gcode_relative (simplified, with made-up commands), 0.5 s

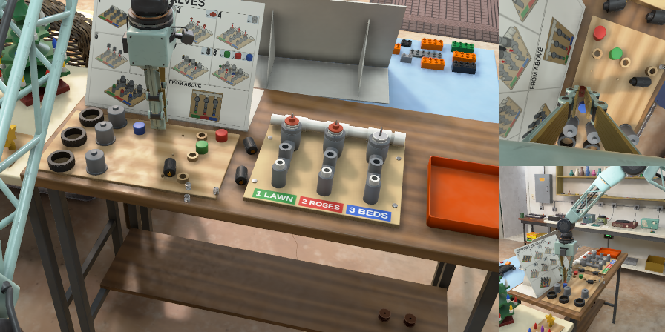R 909 -253 845, 0 0 -100, -96 27 0, 15. Base. Camera -273 -190 1662, 75 -18 -63, -21 -98 3

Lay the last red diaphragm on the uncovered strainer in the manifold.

G91 G1 X-31.9 Y-69.8 Z48.9 A-0.2 B-0.1 C0.0 S12.1
